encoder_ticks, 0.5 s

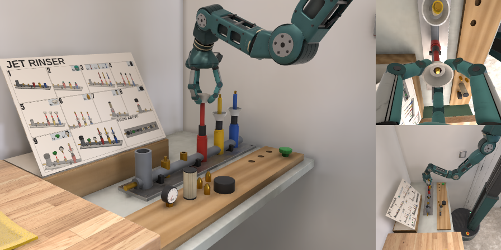R joints -14 28 84 -14 -79 -159, 569 98 190, -7 -1 -100, -99 14 6, 26, tips 0 -22 151, 18 10 152, -18 11 151. Torso joints 830. Base. Camera -339 673 382, 84 -48 -25, -50 -87 0
1886,2370,3001,1887,1154,237,26,0,-22,151,18,10,152,-18,11,151,830,0,0,2048

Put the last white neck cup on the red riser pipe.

1885,2352,2884,1876,1286,274,11,0,-16,149,11,3,148,-12,4,148,830,0,0,2048
